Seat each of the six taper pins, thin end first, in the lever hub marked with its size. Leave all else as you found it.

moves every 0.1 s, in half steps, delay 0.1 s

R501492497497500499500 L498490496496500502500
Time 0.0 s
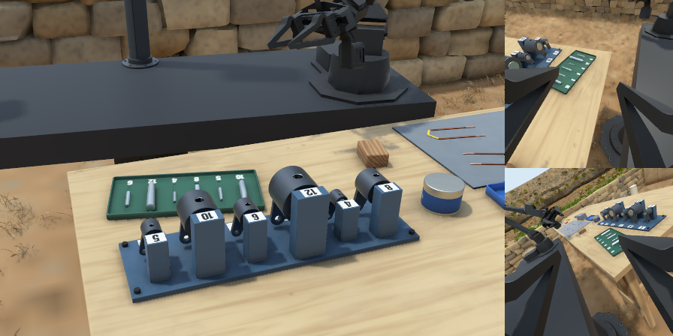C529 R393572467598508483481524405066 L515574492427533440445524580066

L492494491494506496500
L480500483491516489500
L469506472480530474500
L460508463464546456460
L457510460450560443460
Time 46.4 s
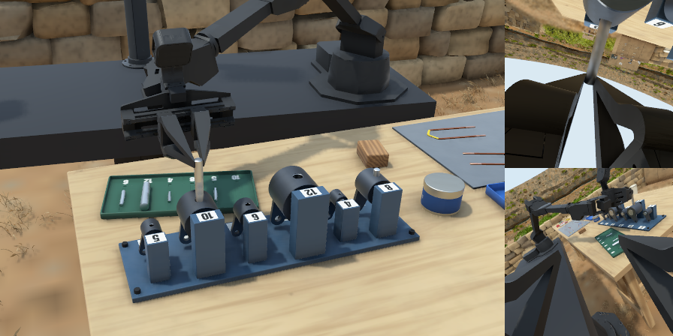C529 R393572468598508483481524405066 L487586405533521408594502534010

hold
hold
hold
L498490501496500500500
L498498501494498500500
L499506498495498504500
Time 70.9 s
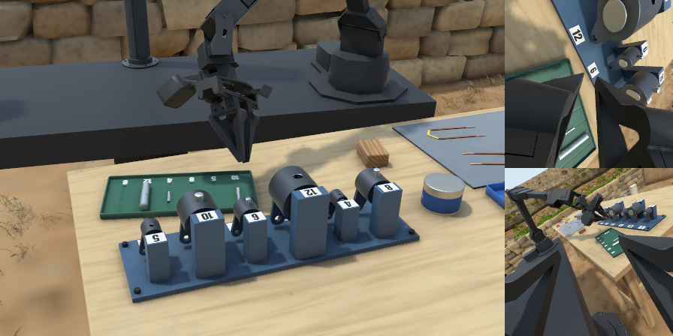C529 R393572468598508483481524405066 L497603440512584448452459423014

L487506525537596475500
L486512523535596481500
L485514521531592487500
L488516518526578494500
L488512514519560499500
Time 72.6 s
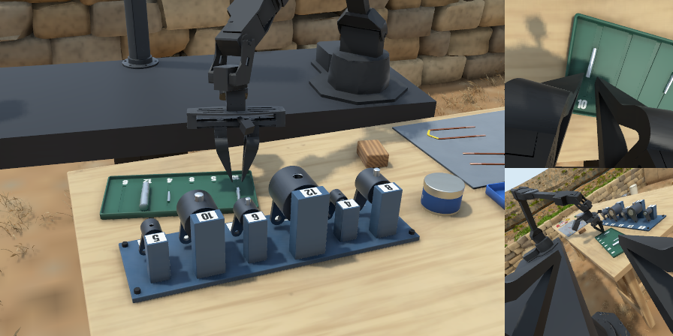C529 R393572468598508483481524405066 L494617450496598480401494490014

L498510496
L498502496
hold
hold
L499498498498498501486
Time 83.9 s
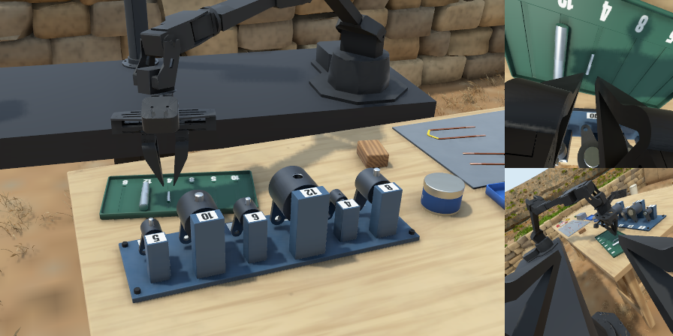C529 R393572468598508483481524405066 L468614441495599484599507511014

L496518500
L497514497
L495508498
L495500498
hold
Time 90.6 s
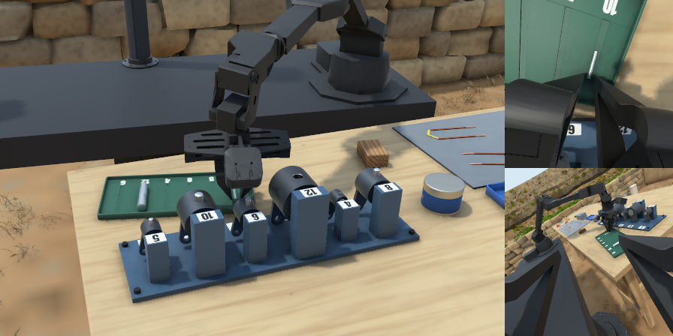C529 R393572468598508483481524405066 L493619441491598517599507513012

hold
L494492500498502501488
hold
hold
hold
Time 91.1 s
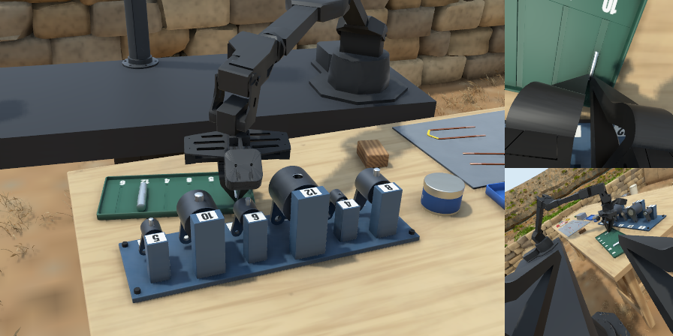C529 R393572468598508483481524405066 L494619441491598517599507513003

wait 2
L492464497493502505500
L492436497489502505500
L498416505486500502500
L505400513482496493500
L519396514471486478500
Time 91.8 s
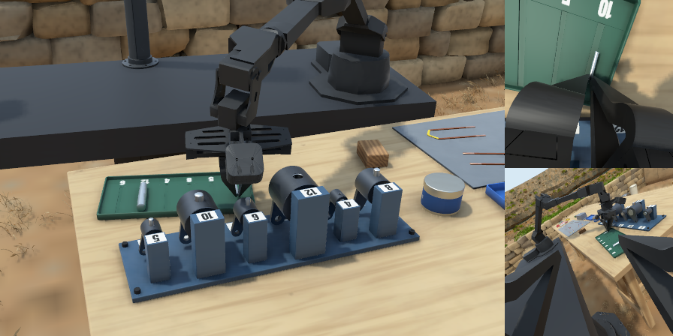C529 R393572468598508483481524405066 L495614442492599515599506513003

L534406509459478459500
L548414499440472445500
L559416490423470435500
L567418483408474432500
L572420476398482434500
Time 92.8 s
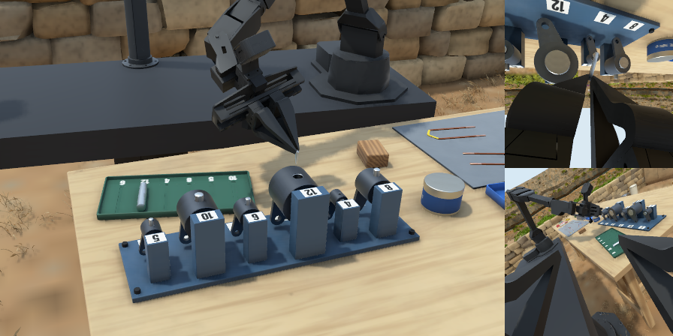C529 R393572468598508483481524405066 L521596436552545427585484550003

L580448442436550508500
L566470442457542512500
L548488443474530511500
L527496450
L511502460493508503500
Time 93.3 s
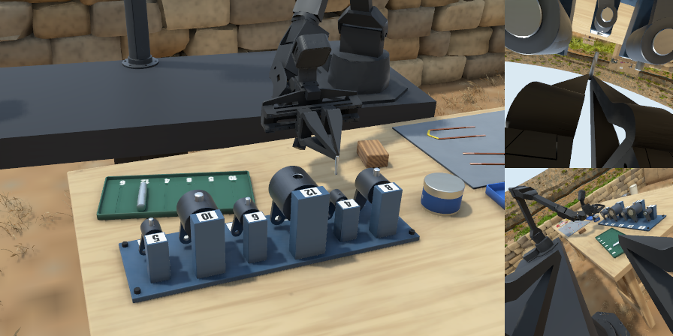C529 R393572468598508483481524405066 L535594426529523407595502531003

L504500472
hold
hold
hold
hold
L500488494
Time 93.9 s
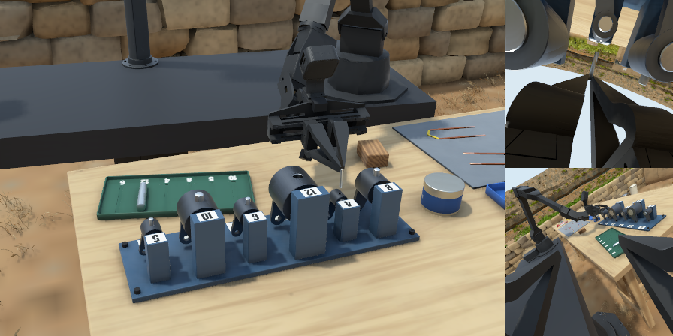C529 R393572468598508483481524405066 L535597423528523407596502529003

L497494499494500500500
L497498499
L497498499
hold
L496494500
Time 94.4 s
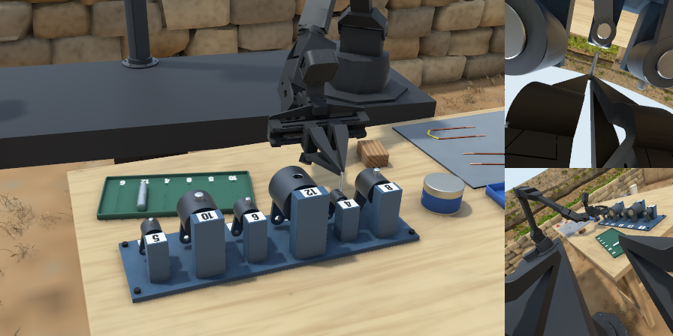C529 R393572468598508483481524405066 L535598423528522407596502530003

hold
hold
hold
L497490497495500504500
L498490496494498507500
L500490496
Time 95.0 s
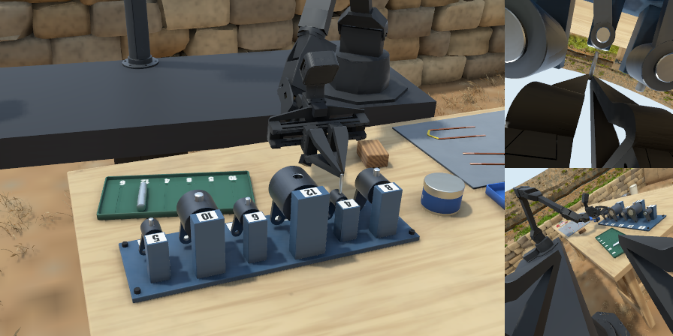C529 R393572468598508483481524405066 L535599423528522407595504530003

L500492496
L498492496498500496500
L498494496500502494500
L498494496499500498500
L498496496498498505500
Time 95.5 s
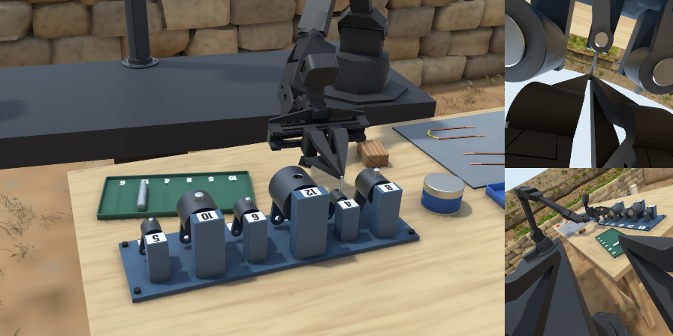C529 R393572468598508483481524405066 L536600424529522407595503530003

L498494496497498503500
L498492496498500501500
hold
L500488494
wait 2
L497494493496500500500
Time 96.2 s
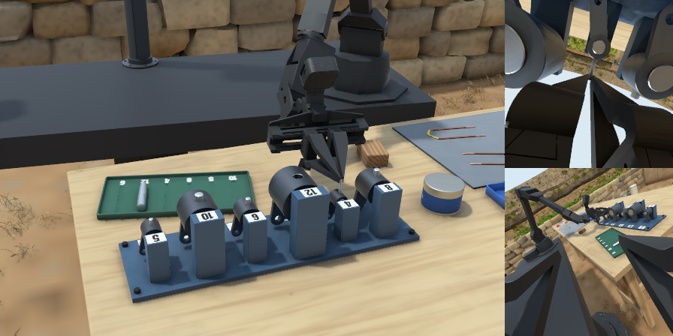C529 R393572468598508483481524405066 L536601424529523407595503530003

L494502492
L498512494497500499500
L503520501502500499500
L505524507506500500500
L506530508508498499500
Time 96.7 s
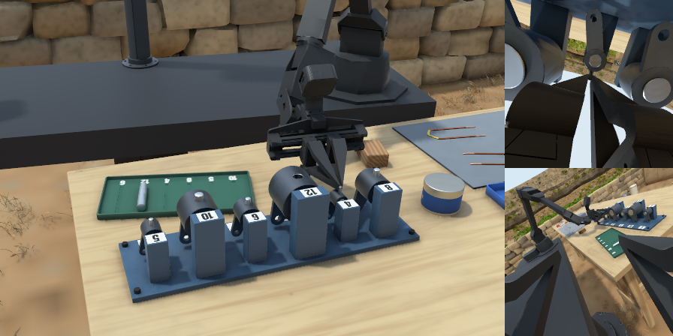C529 R393572468598508483481524405066 L535604424529523407595502530003

L507530510509498501500
L507530510
L507528510
L506524508507498501500
L503500501501498502500
L500476494494498502500
L498462490490500502500
L497454488488500503500
L497452488
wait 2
L496452486488500503510
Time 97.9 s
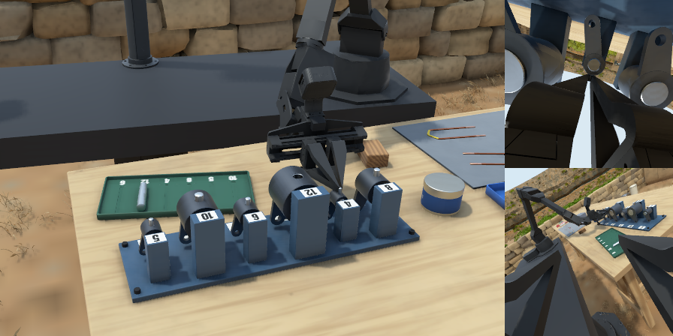C529 R393572468598508483481524405066 L535604424529524407595501530003

hold
L497452488
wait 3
L501448487
L502442484491498504500
L503434481
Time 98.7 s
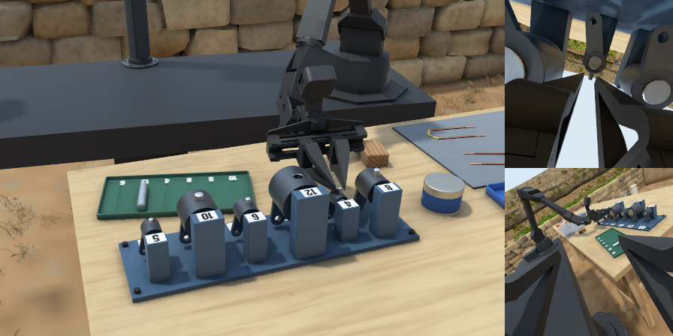C529 R393572468598508483481524405066 L535603424529523407595501530013

L505432481
hold
L503446486
hold
hold
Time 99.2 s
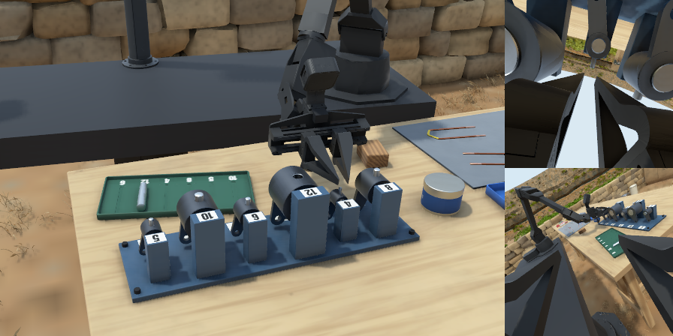C529 R393572468598508483481524405066 L536601423529524407595501530013

L499452487489500505487
hold
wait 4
L502474488490500502500
L502492488494500500500
L502510495498500501500
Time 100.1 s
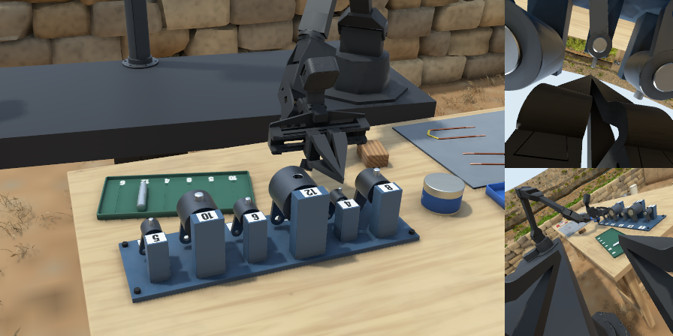C529 R393572468598508483481524405066 L536600422529523407595502530000

L503528503504500498500
L503530507506500500500
L505534511509500501500
L505538511
L505534511
L502516506504500500500
L500498500498500501500
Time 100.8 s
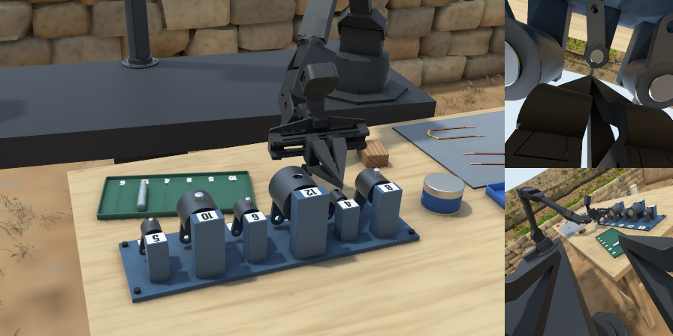C529 R393572468598508483481524405066 L536603422528523407596501530000

L499494498
L499492498
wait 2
L495472504496500502500
L490452513493502503500
L480434530493506503500
L462420544490510502521
L427412553494508500500
L392418559499504498500
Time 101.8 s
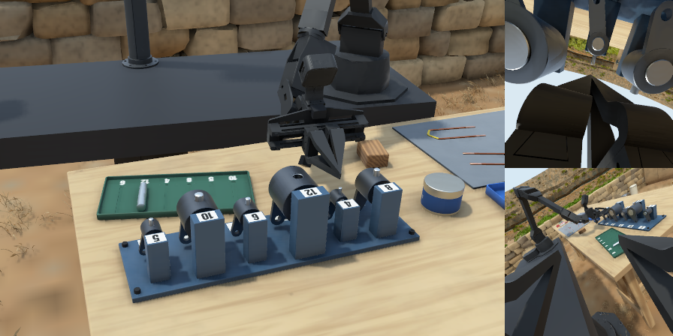C529 R393572468598508483481524405066 L534598427526522406596502527018

L360442559512496497500
L340468557526488500500
L329480548543482508500
L326498545557480517500
L325510537573486530500
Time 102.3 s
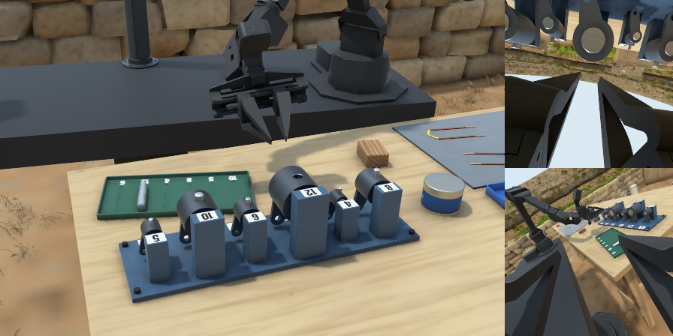C529 R393572468598508483481524405066 L506593438532538413595491531021

L322516532585496542500
L324524520590510553500
L331528511588520560500
L352528500575528559500
L380526488558528554500
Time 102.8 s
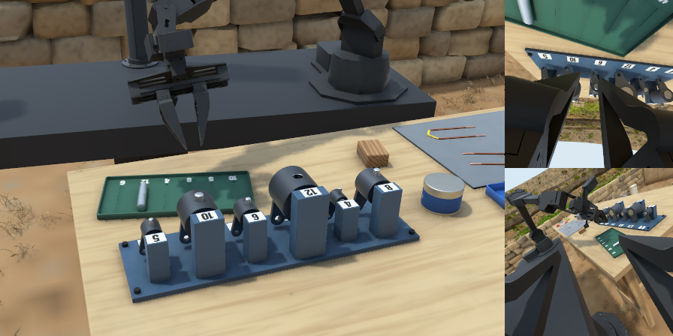C529 R393572468598508483481524405066 L473601444513586451598497522021

L412524476538522543500
L434522473524514531500
L457516475511508521500
L475508476
L487494479
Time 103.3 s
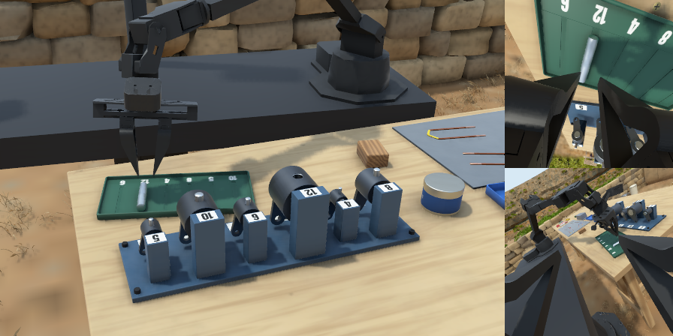C529 R393572468598508483481524405066 L458611442489596474598515511021

L492484482
hold
hold
hold
L500492489497498503500
L504508490496496502500
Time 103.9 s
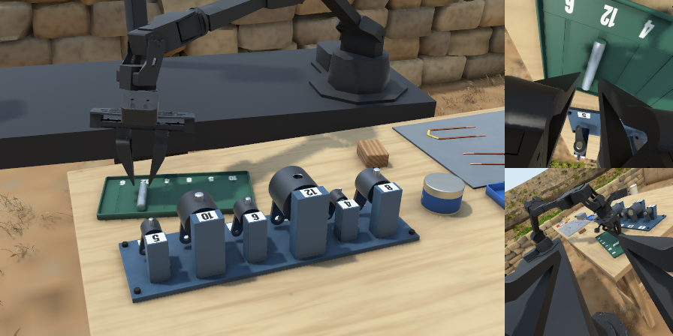C529 R393572468598508483481524405066 L458613441487596475598516511021

L506518489
L507520491
L504512490
L502504490
hold
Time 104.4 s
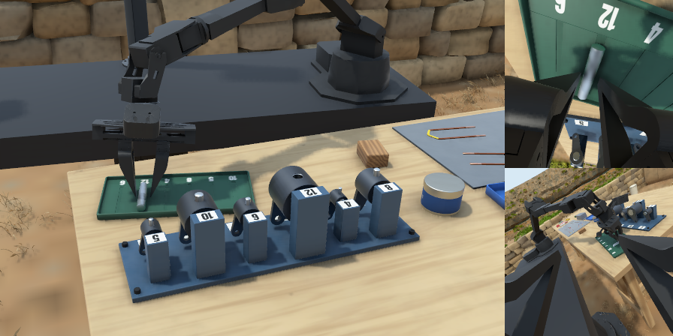C529 R393572468598508483481524405066 L458618441488596475598515511021

hold
hold
L504492494499498503479
hold
hold
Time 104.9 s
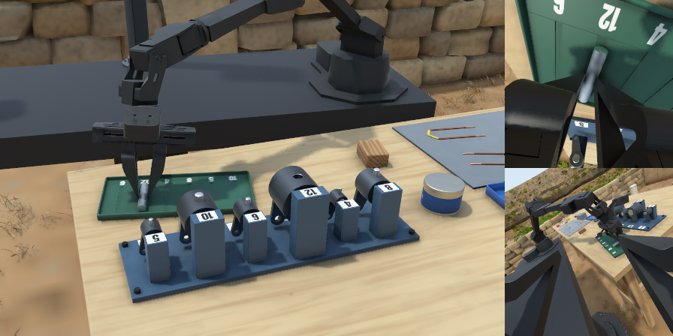C529 R393572468598508483481524405066 L458618440487596474598516511012

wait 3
L501460493495498504500
L501430491492500508500
L506412493492508506500
L514400492490520502500
L524400490490544496500
L535412492490564487500
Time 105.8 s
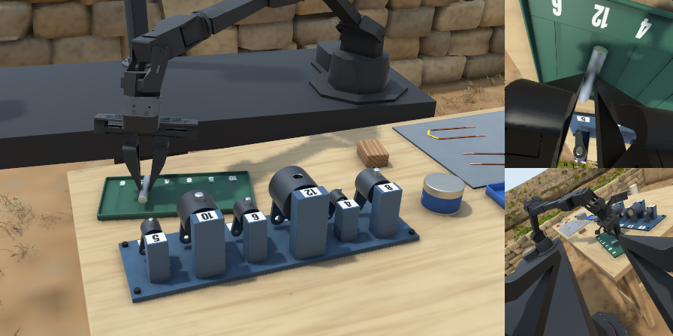C529 R393572468598508483481524405066 L460613441487596475599514500012

L543426493492584482500
L546432496493598479500
L543430495494606481500
L540428492494608485500
L538430493495610487500
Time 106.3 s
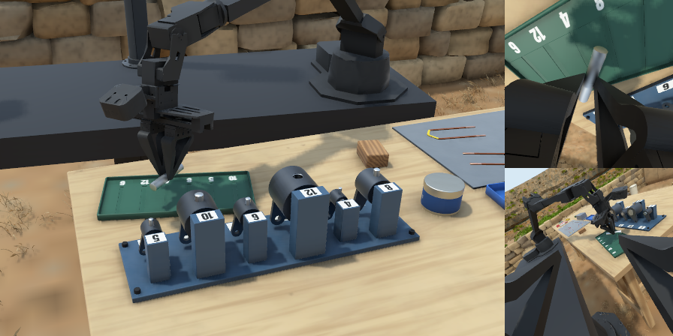C529 R393572468598508483481524405066 L469610442490598485576498435012

L535434492494610492500
L536448493498610494500
L537464495500610496500
L539468494502612499500
L539472494503612501500
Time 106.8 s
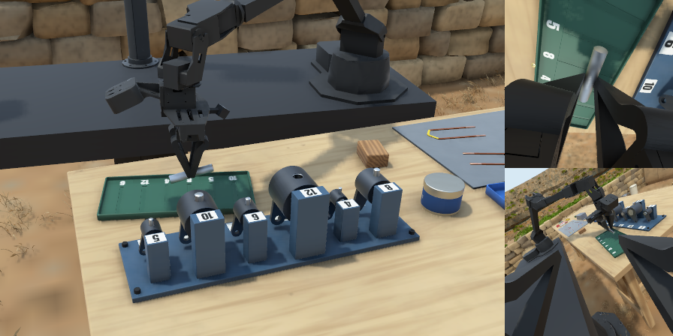C529 R393572468598508483481524405066 L477609443491600498504498400012

L538476497504612505500
L538480497504612509500
L538482497505612513500
L538484497505610517500
L538488497506608519500
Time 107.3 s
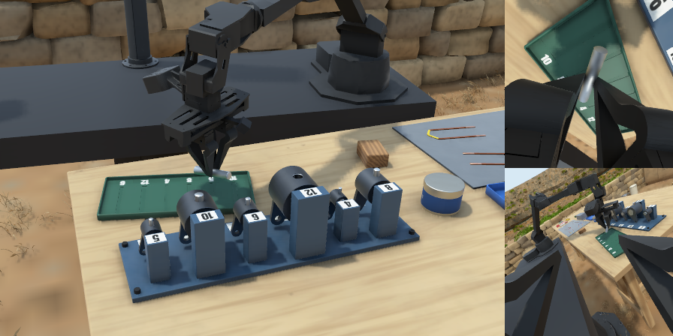C529 R393572468598508483481524405066 L485609445491599513429502430012

L538488497505602522500
L531490496505586522500
L526492495503568518500
L517496495502546514500
L512498493500530511500
